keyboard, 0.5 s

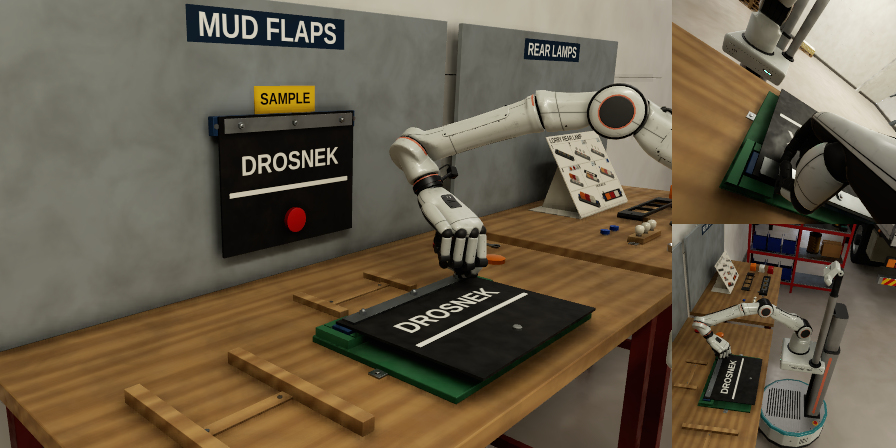R 265 415 1257, 0 100 1, 58 1 -81, 0, tips 25 64 151, 26 79 160, 9 62 97, -14 58 86, -30 57 78. Base. Camera 460, 0 23 97, 100 -1 0

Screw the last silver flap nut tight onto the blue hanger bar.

> a3 f4 w1 thumb -1 -10 3 index -2 11 4 middle 0 -1 3 ring 1 0 2 little 0 0 1
